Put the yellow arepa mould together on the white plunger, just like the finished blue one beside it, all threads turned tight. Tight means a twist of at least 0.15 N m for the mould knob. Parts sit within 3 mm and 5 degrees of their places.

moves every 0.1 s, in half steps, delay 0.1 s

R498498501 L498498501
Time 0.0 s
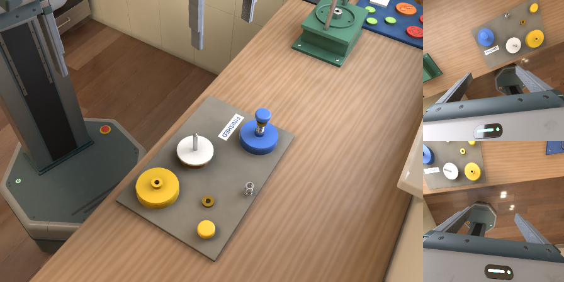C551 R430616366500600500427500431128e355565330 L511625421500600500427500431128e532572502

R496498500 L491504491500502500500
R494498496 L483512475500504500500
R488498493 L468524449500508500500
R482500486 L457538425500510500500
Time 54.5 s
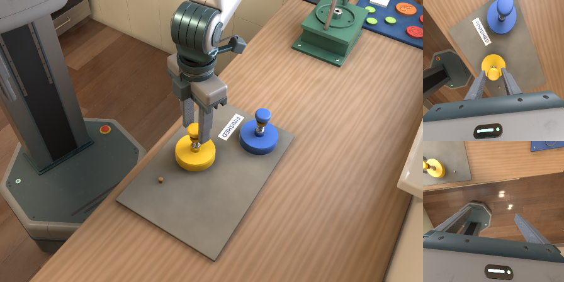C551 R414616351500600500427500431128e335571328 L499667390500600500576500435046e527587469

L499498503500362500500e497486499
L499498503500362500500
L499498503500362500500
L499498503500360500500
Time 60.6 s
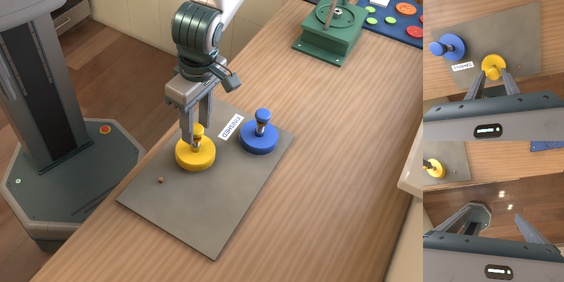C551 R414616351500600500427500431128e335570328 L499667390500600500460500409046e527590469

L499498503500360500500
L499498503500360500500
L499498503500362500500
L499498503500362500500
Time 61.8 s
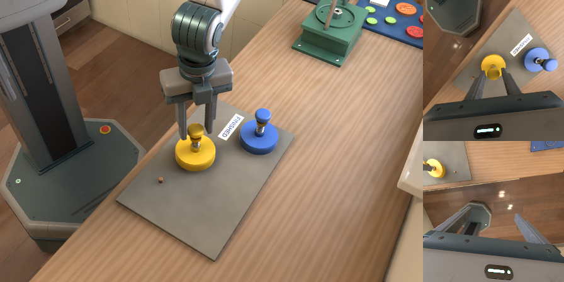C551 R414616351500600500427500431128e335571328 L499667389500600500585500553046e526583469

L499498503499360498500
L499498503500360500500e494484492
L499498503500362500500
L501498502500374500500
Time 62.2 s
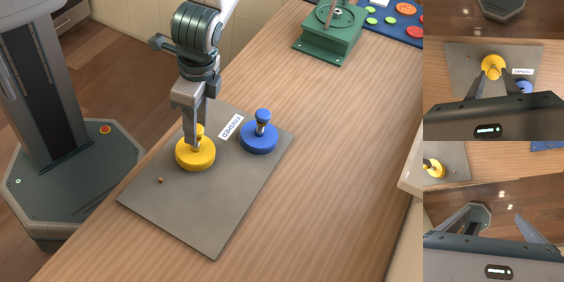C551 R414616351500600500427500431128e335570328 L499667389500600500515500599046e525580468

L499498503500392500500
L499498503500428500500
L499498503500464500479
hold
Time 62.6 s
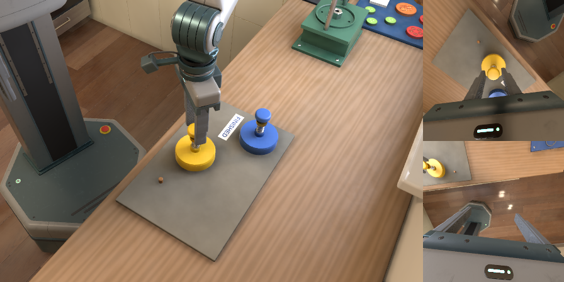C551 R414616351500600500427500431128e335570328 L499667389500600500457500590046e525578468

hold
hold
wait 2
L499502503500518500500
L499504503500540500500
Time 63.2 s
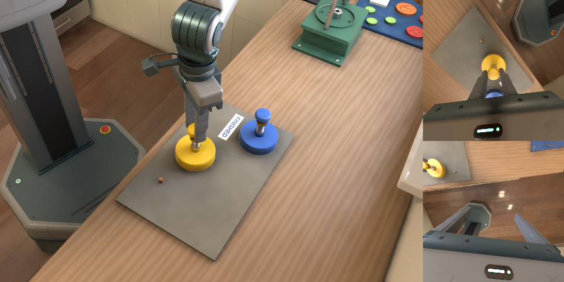C551 R414616351500600500427500431128e335570328 L499667389500600500456500590034e525578468

L499504503500574500500e501512497
L499506503500604500500
L499506503500624500500
L499506503500632500500
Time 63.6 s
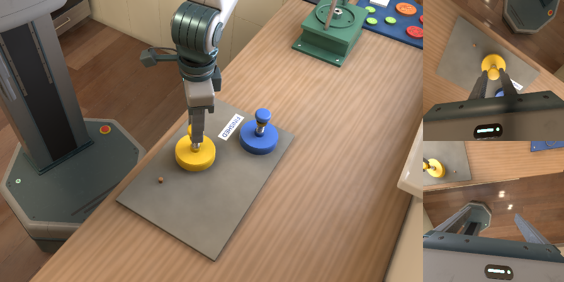C551 R414616351500600500427500431128e335571328 L499667389500600500501500600034e525580468

L499506503500632500500
L500508504500632500500e504520500
L500510504500632500500e504522498
L500514504501634502500e504524498
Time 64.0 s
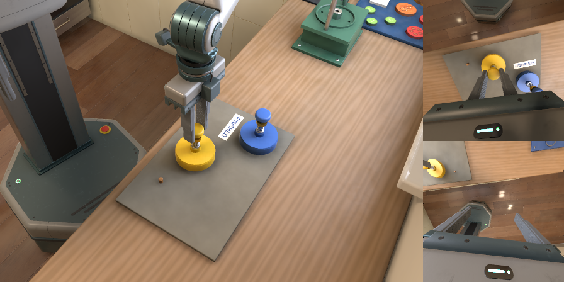C551 R414616351500600500427500431128e335570328 L499667389500600500572500569034e526583468

L500516504501634502500e504526498
L500520504501632502500e504526498
L500522504500626500500e504526498
L500524504500618500500e503526496
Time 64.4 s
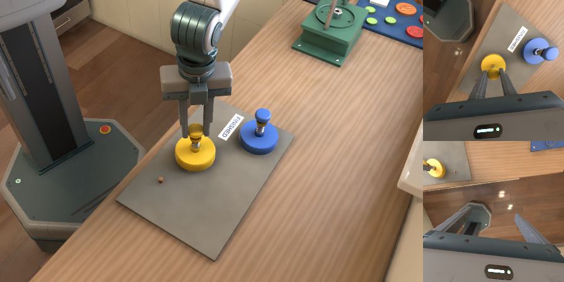C551 R413616351500600500427500431128e335571328 L499667389500600500600500496034e526585469

L500524504501606502500
L500524504503594501500
L500522504503584501500
L500522504502582499500
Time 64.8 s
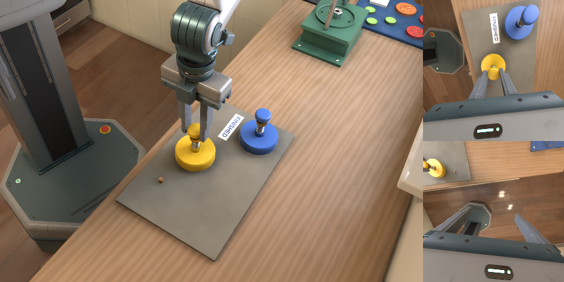C551 R413616351500600500427500431128e335571327 L499668389500600500578500438035e527587469

L500520504500580500500
L500520504501582502500
L502520504501580502500
L502520504503582501500e500516496
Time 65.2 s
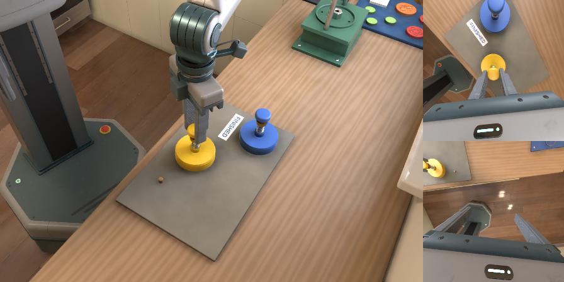C551 R413616351500600500427500431128e335571328 L499668389500600500540500408034e527589469

L502520504500582500500e500514496
L502518504500582500500e500514496
L502518504500582500500e501516497
L500518504500578500500e500516496
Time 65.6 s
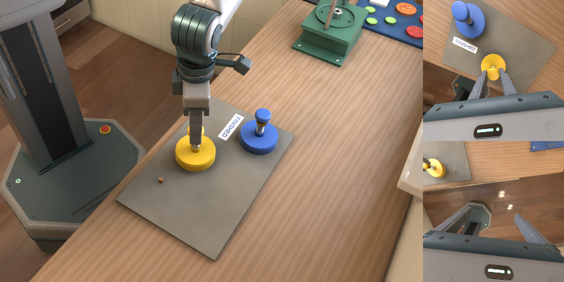C551 R413616351500600500427500431128e335570327 L499668389500600500493500400034e527590469

L499518507500564500500
L499516507502546499500
L499516507503534501500
L500516504503530501500
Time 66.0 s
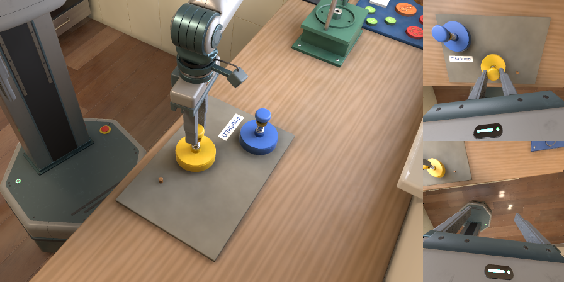C551 R413616351500600500427500431128e335570327 L499668389500600499458499409034e527590469

L500516504501530502500
L500516504500528500500
L500516504500528500500
L500516504502528499500
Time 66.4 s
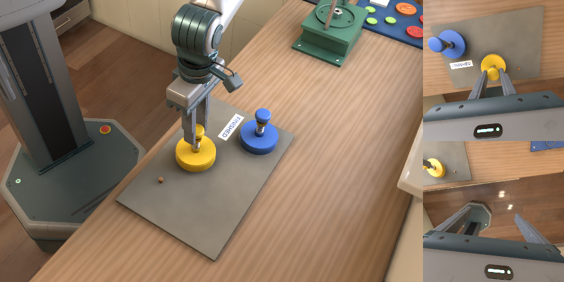C551 R413616351500600500427500431128e335570327 L499668389500600499444499417034e528591469

L500516504503528501500
L499516507503528501500
L499516507501528502500
L501516506500532500500
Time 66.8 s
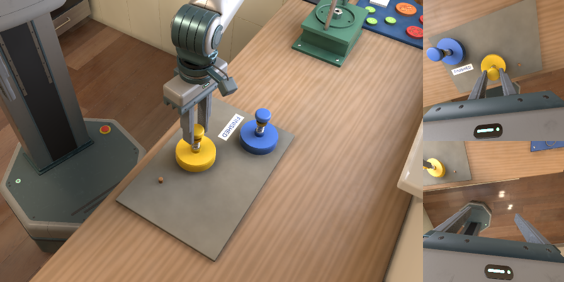C551 R413616351500600500427500431128e335570327 L499669389500600500431500427034e528591469

L501516506502548499500
L501516506502564499500
L500516504502576499500
L500514504502580499500e499506498
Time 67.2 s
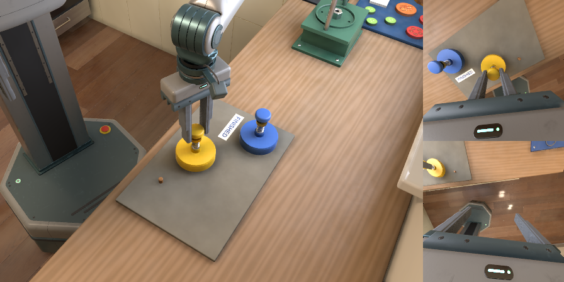C551 R413616351500600500427500431128e335570327 L499669389500600499413500450034e528592469

L500514504502582499500
L498514505501578502500
L500514504501556502500
hold
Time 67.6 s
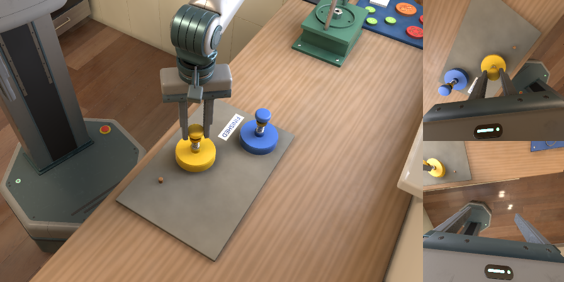C551 R413616351500600500427500431128e335571328 L499669389500600499400500495034e528592469

hold
hold
hold
L500504504
L500494504502502499512
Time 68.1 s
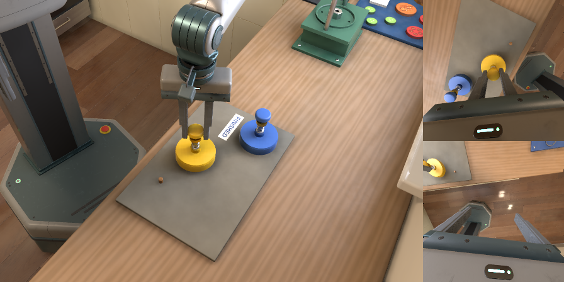C551 R413616351500600500427500431128e335571328 L499669389500600499400500502034e528592469

L500490504
L500488504500496500500
L497490504500468500500
L497494504500436500500
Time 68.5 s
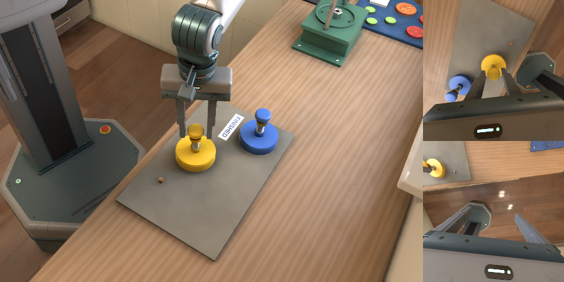C551 R414616351500600500427500431128e335571328 L499668389500600500400500501046e528592469

L499496503500406500500
L501498502500388500500e497494495
L501498502500378500500
L499498503500376500500
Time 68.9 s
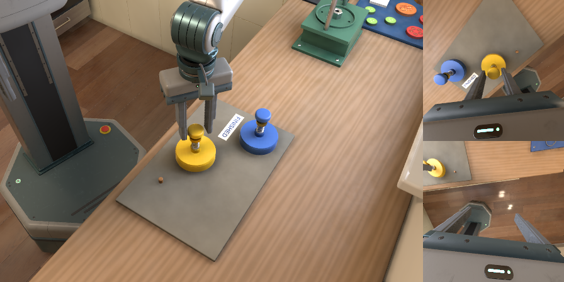C551 R414616351500600500427500431128e335570328 L499667389500600500415500447046e527590469

L497500504500376500500e496488497
L499500503500376500500
L499498503500374500500
L499498503500376500500
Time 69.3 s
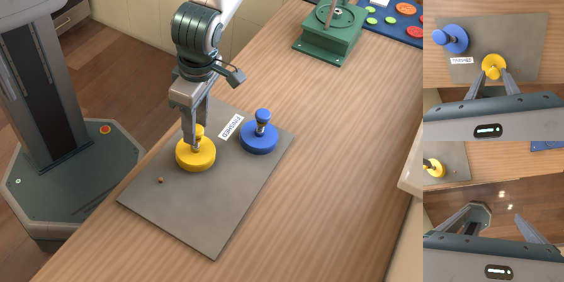C551 R414616351500600500427500431128e335571328 L499667389500600500475500403046e527588469

L499498503500386500500
L499500503500402500500
L501498502499436498500
L499498503499468498479
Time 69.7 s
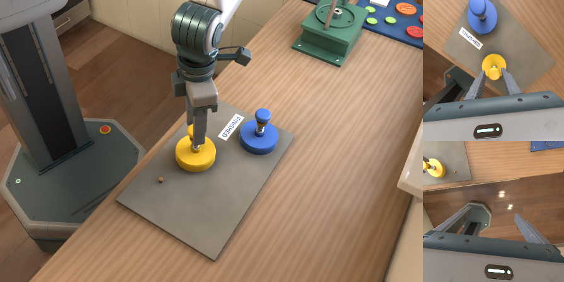C551 R414616351500600500427500431128e335571328 L499667389500600501540501409046e527587469

L499498503
hold
hold
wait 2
L499510503498514501500
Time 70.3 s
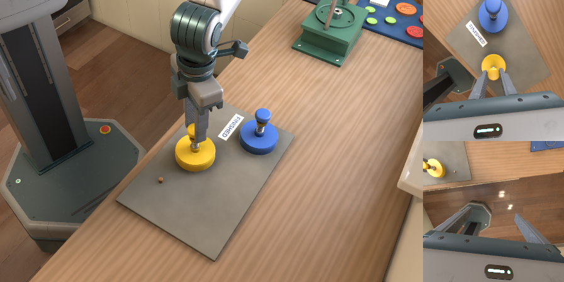C551 R414616351500600500427500431128e335571328 L499667389500600500548500412034e527587469

L499518503498530501500
L502524504500558500500
L502528504500580500500e501520493
L502530504502592499500e501522493
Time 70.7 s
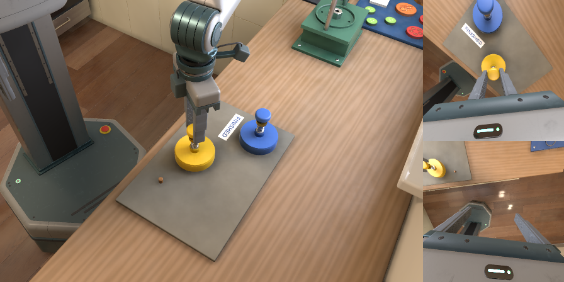C551 R413616351500600500427500431128e335571328 L499668389500600499528499404035e527588469

L502528504503590501500e501516497
L501496502500470500500e498502496
hold
L501492502
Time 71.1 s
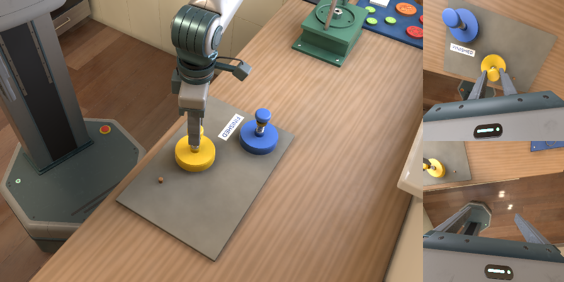C551 R414616351500600500427500431128e335571328 L499669389500600500500500400035e527589469

hold
hold
hold
hold
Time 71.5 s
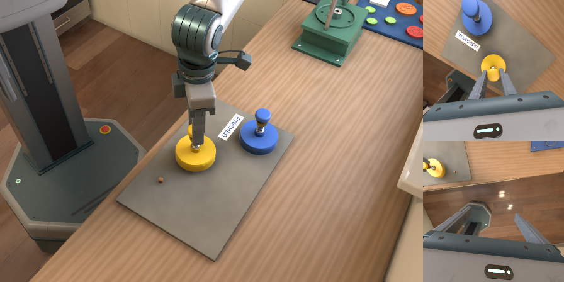C551 R414616351500600500427500431128e335571328 L499668389500600500520500402034e527589469

hold
hold
L499498503500502500530
hold
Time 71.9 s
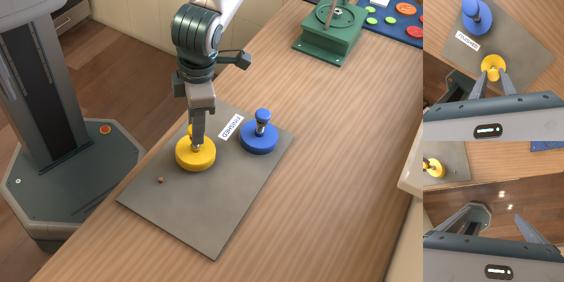C551 R414616351500600500427500431128e335571328 L499668389500600500520499402048e527588469

hold
hold
L499490503
L497472504
L491448509
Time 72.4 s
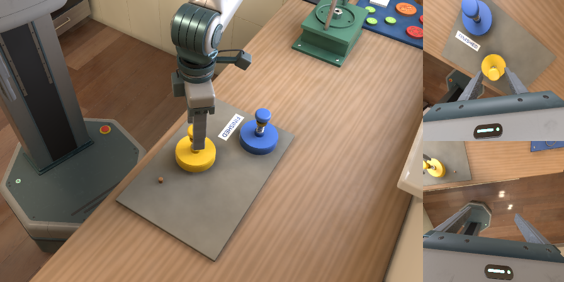C551 R414616351500600500427500431128e335571328 L499667389500600500519500402064e527588469

L481428516
L468414527
L458406532
L455412535e494448514
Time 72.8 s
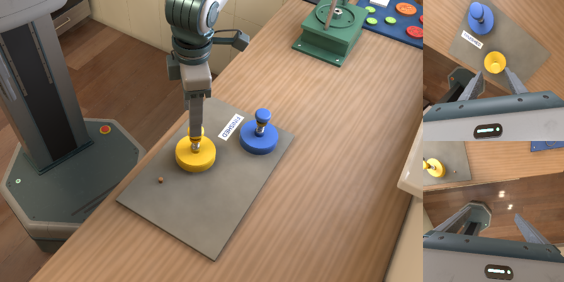C551 R414616351500600500427500431128e335571328 L495655392500600499519499402064e527580472

L459424534e493452512
L468442527
L479462517
L489478510
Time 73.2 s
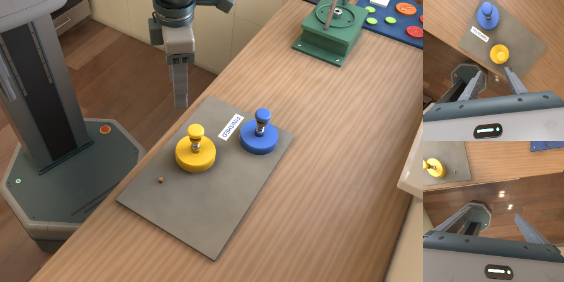C551 R413616351500600500427500431128e335571328 L489642397501600499519499402064e526573474

hold
hold
hold
hold
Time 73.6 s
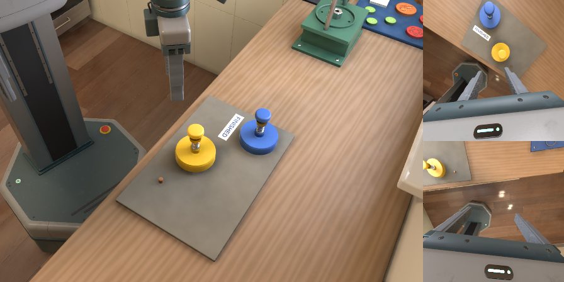C551 R414616351500600500427500431128e335571328 L488641397500600500520499402064e526572474

hold
hold
hold
hold
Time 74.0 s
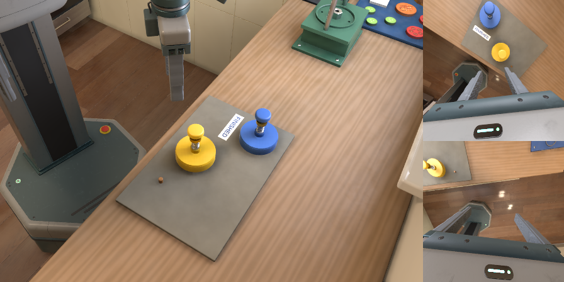C551 R414616351500600500427500431128e335571328 L488641397500600500519500402064e525572474

hold
hold
hold
hold
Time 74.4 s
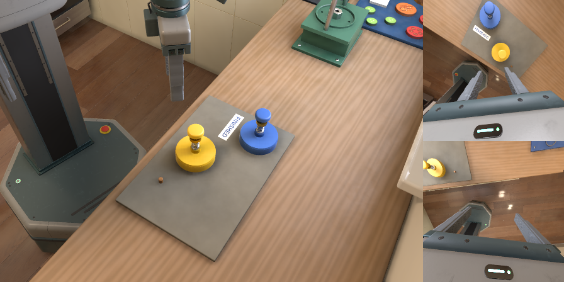C551 R414616351500600500427500431128e335571328 L488641397500600500519500402064e526572474

done
